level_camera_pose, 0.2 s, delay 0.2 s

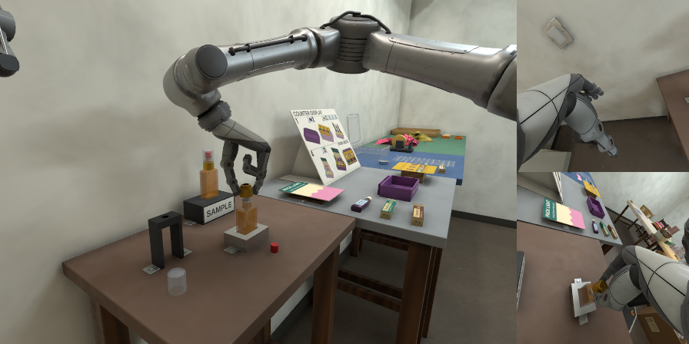R -22 172 562, 0 100 -1, 96 0 27, 13, tips 15 29 134, 17 67 136, 7 49 68, -11 46 60. L -209 -27 196, 0 100 0, 98 0 -20, 104, tips 9 10 133, 25 -112 135, 6 -113 135, -11 -113 131. Camera 292, 0 24 97, 100 -1 0
R495543391500600499596500527013t500500500i500500500m500500500r500500500 L448493299500600500598500480104t500500500i500500500m500500500r500500500

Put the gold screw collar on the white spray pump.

R495545391499600499596501527000t499514496i502486496r500499501
